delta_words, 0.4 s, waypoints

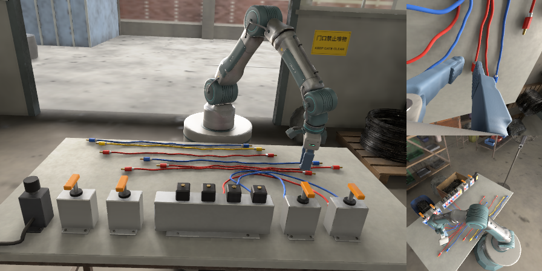R 384 507 952, 7 97 24, 25 -25 93, 22. Base. Camera 1369, 2 40 91, 100 -4 0

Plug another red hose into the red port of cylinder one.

R right 17 down 14 away 16 tipaway 2 ccw 4 B500500500
